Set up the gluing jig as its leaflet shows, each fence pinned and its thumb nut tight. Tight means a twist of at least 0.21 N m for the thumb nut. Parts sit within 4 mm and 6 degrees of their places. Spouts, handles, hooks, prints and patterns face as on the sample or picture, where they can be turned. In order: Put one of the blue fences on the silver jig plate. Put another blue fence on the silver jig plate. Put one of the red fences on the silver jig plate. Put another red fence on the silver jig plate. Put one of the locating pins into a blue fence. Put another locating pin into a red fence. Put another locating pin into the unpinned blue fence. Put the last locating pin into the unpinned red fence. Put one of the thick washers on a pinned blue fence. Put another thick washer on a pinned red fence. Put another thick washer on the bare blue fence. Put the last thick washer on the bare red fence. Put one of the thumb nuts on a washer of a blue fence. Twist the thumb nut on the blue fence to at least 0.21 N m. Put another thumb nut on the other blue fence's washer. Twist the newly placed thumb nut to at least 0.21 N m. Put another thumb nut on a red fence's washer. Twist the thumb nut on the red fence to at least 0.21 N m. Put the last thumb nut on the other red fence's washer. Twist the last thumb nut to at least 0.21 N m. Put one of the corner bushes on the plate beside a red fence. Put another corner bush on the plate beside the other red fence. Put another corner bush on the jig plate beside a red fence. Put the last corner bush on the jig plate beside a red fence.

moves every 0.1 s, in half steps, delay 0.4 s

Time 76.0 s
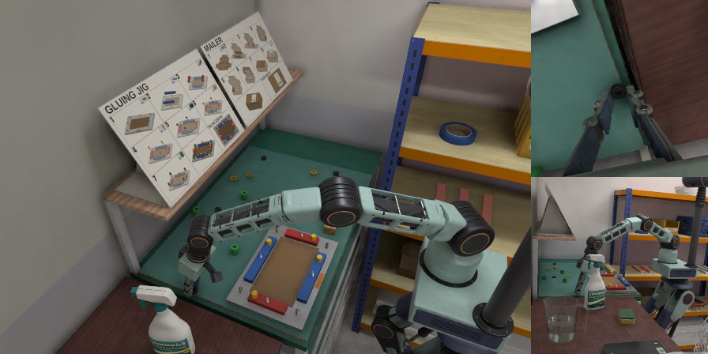C538 R439745427476596513454500411025e538646411

R612472508501530497500
R618486510501532497500
R620492511501534497500
R623494512498536496500
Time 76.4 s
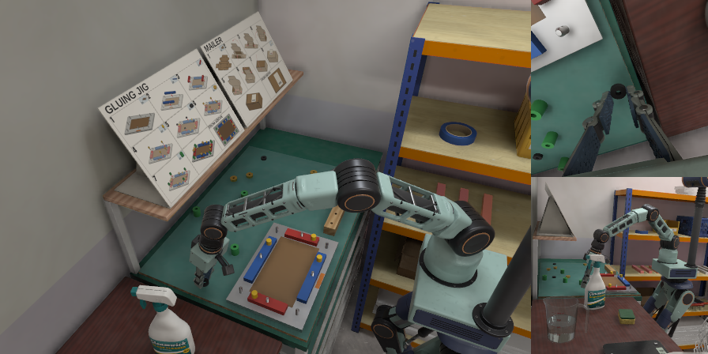C538 R451734427476596515445499417025e545632408

R623496512498536496500
R623496512501534497500
R620496511501534497500
R623496512501536497500
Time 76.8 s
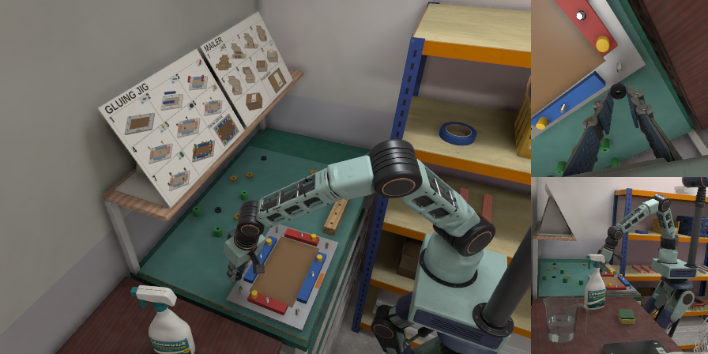C538 R477730429480596520427499432025e561616401

R618496512501534497500
R611498511501532497500
R602500510501530497500
R574506509501522497500
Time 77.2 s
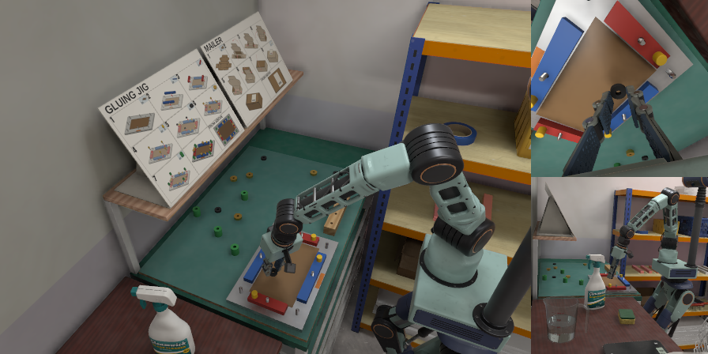C538 R503729432486596524412499453025e576605398

R542512506501514497500
R517510504
R503504501
R500500500
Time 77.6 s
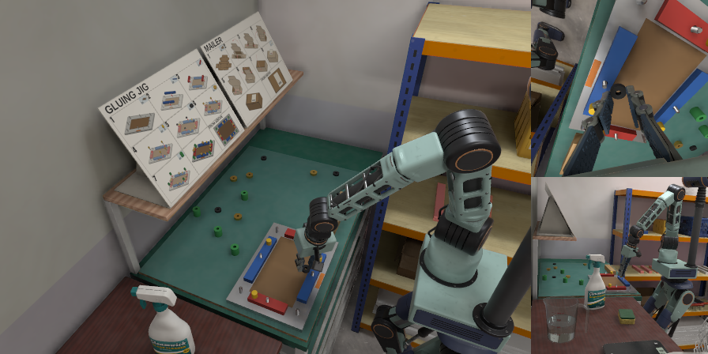C538 R527729434492596527403499474025e590598397

hold
R500500500
R500506500
R500514500
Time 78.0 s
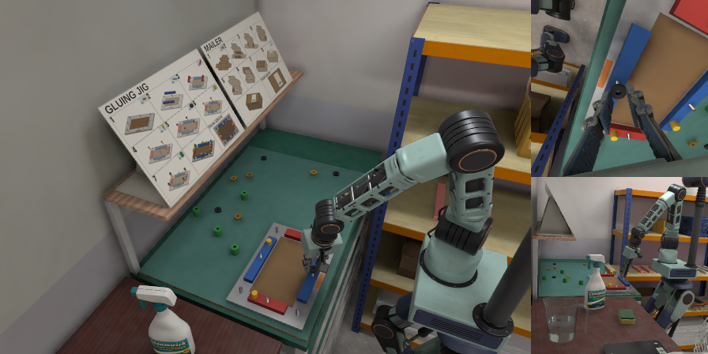C538 R530730435494596527402500478025e591598397

R498518501
R500520500
R500518500498500501500
R500518500
R500512500
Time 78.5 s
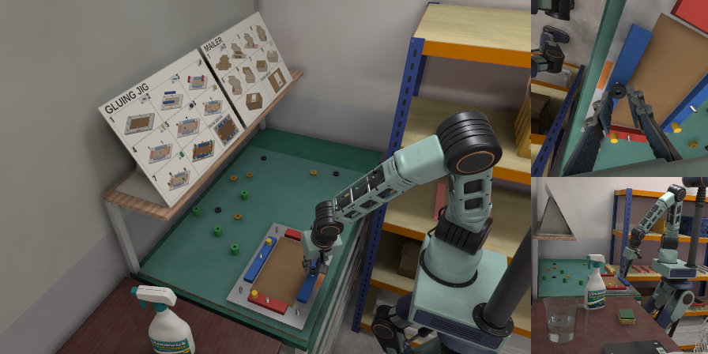C538 R530732435494596527402500478025e590598396

hold
hold
R500502500500500500517
hold
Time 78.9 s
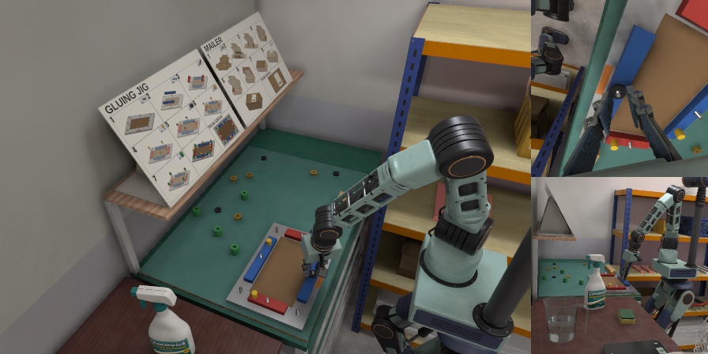C538 R530736435494596527402500478025e586600396

hold
hold
hold
hold
hold
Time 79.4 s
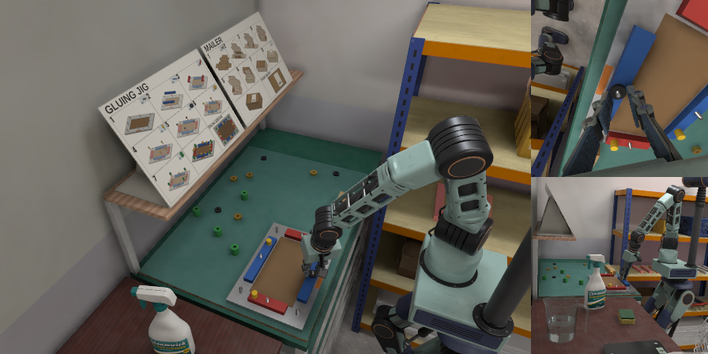C538 R530736435494596527402500478030e586600396

hold
R501482502
R503462512
R512458543502506499500
R521468574502512499500
R526482595502516499500
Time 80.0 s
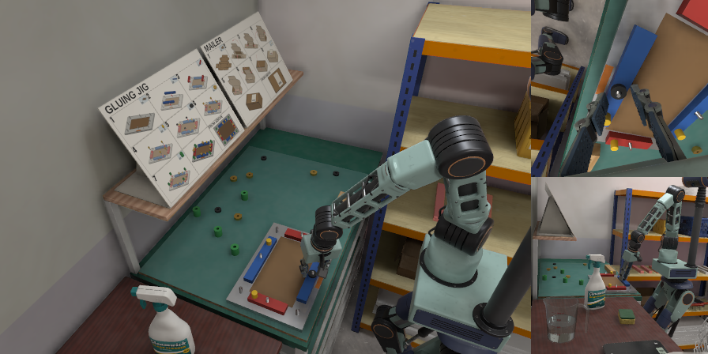C538 R530736435494596527402500478042e586600396

R531494606503516501500
R531502611504516500500
R532504613504518500500
R531506611504518500500
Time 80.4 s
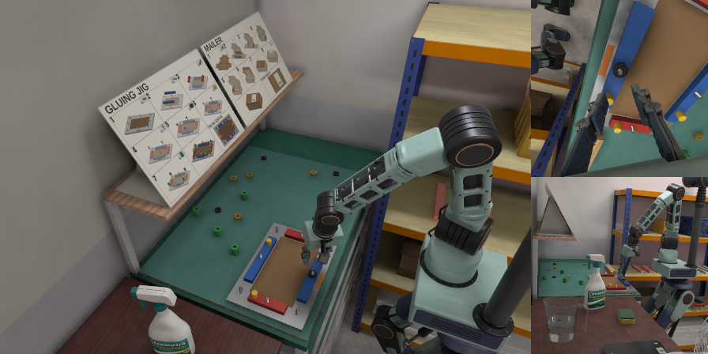C538 R532728443495596528402500483042e591597401

R532506613504516500500
R529506612504516498500
R532504613504518498500
R531504611504516500500
